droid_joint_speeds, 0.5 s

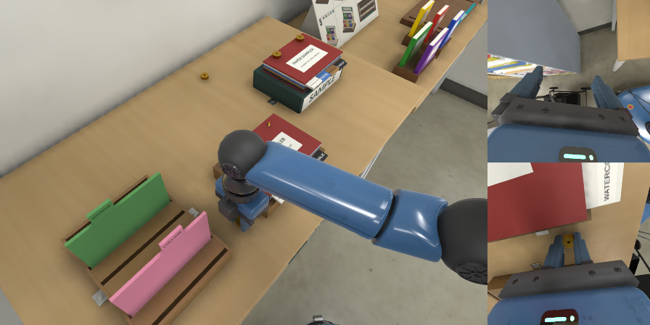R joints 1 5 87 0 -92 -73, 466 -221 15, 0 0 -100, -95 31 0, 22. L joints 17 -20 143 0 -83 128, 405 316 241, 62 19 -76, -40 -76 -51, 94. Torso joints 807. Base. Camera 342 40 611, 25 -54 -81, -90 -44 2

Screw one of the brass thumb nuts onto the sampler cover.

[0.06, 0.04, 0.32, 0.00, -0.36, -0.84, 1.00, 0.00, 0.00, 0.00, 0.00, 0.00, 0.00, 0.00, 0.000, 0.000, 0.000, 0.000]
